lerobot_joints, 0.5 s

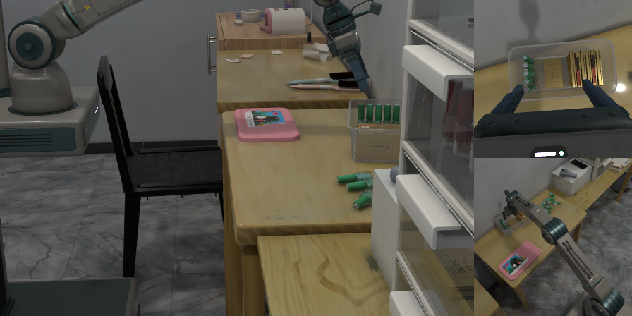R joints 7 57 -6 49 4 51 1, 824 -125 152, 39 -9 -92, -20 -98 1, 110. Torso joints 435. Camera 447 -1901 559, 4 95 -31, 100 -5 -1
{"j1.pos": 6.6, "j2.pos": 56.7, "j3.pos": -5.6, "j4.pos": 48.8, "j5.pos": 3.9, "j6.pos": 51.2, "j7.pos": 1.1, "grip.pos": 100, "t1.pos": 435.3}

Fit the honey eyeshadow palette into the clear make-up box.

{"j1.pos": 6.6, "j2.pos": 56.3, "j3.pos": -5.6, "j4.pos": 48.8, "j5.pos": 3.9, "j6.pos": 51.6, "j7.pos": 1.1, "grip.pos": 100, "t1.pos": 435.3}
